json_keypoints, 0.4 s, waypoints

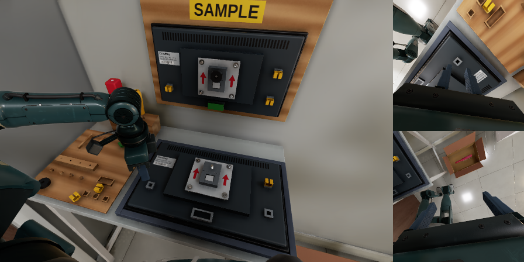R 305 -325 317, 0 0 -100, 0 -100 0, 110. L 334 292 112, 0 0 -100, 77 63 0, 31. Base. Head 24 41. Camera 106 34 530, 69 31 -66, 41 -91 0
{"right": {"points": [305.3, -324.5, 437.0, 304.9, -260.0, 316.8, 304.9, -390.0, 317.3]}, "left": {"points": [334.0, 292.4, 232.2, 353.9, 308.1, 112.2, 314.3, 275.7, 112.3]}, "base": [0.0, 0.0, 0.000], "head": [0.419, 0.720]}

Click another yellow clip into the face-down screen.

{"right": {"points": [305.4, -324.1, 436.9, 305.1, -259.7, 316.6, 305.0, -389.7, 317.2]}, "left": {"points": [270.8, 434.9, 184.8, 295.2, 439.8, 64.6, 245.4, 428.3, 64.9]}}
